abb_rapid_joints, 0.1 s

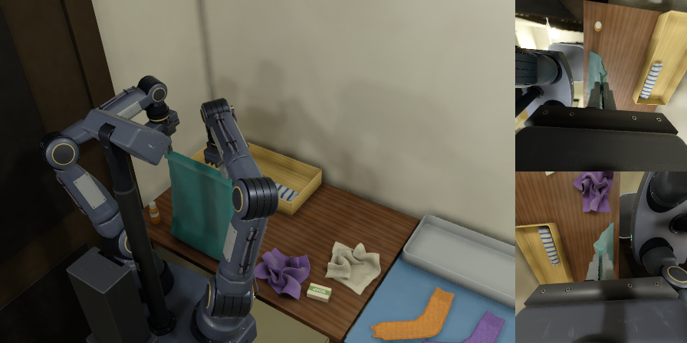R joints -39 16 16 81 -19 98 -36, 325 -7 383, 6 0 -100, -100 0 -6, 4. L joints -3 -7 17 90 -18 100 -73, 326 231 383, 5 0 -100, 100 0 5, 4. Torso joints 493. Base. Camera -607 -828 1376, 62 47 -63, 57 -82 -5
T_ROB_R: MoveAbsJ [-39.5,16.0,15.6,80.5,-18.7,98.4,-35.8], vmax, fine, tool0;
T_ROB_R: g_MoveTo 4.2;
T_ROB_L: MoveAbsJ [-3.1,-6.7,16.6,90.1,-18.1,99.5,-73.3], vmax, fine, tool0;
T_ROB_L: g_MoveTo 4.1;
Set_torso [492.9];
Set_base [0.0,0.0,0.0];

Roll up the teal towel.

T_ROB_R: MoveAbsJ [-38.8,17.3,15.1,78.5,-19.5,98.5,-37.3], vmax, fine, tool0;
T_ROB_R: g_MoveTo 0.0;
T_ROB_L: MoveAbsJ [-3.1,-4.7,16.6,88.2,-18.8,98.9,-73.5], vmax, fine, tool0;
T_ROB_L: g_MoveTo 0.0;
Set_base [-0.1,0.0,0.0];
